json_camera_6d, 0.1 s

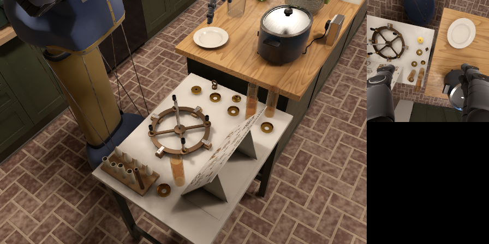R 153 -496 1416, 7 64 77, 46 -70 54, 152, tips 0 -92 177, 15 90 178, -15 90 178. Base. Camera 1255, -7 -64 -77
{"arm": {"position": [0.153, -0.496, 1.416], "rotation": [-0.884, -0.320, 0.342, 0.464, -0.700, 0.543], "gripper": 0.152, "thumb": [0.000, -0.092, 0.177], "index": [0.015, 0.090, 0.178], "middle": [-0.015, 0.090, 0.178]}, "base": [0.000, 0.000, 0.000]}

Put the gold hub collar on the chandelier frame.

{"arm": {"position": [0.151, -0.485, 1.417], "rotation": [-0.892, -0.308, 0.332, 0.448, -0.706, 0.549], "gripper": 0.152, "thumb": [0.000, -0.091, 0.177], "index": [0.015, 0.089, 0.178], "middle": [-0.015, 0.089, 0.178]}, "base": [0.000, 0.000, 0.000]}
